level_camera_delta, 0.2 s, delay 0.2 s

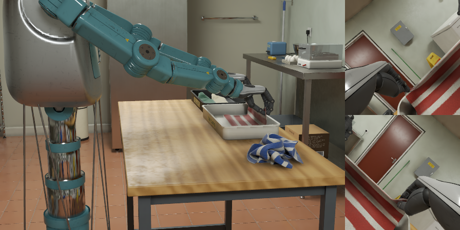R 321 355 1692, 45 88 14, 86 -47 19, 0, tips 13 45 122, 17 54 125, 4 54 124. L 300 354 1969, 47 88 -2, -88 47 1, 0, tips 9 -51 121, 20 -39 121, 4 -56 128. Base. Camera 437, 0 21 98, 100 1 0

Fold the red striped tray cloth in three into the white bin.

R501513500500500500501t505518491i503482492m501494497 L501513501500500500500t509481491i498508496m501514492
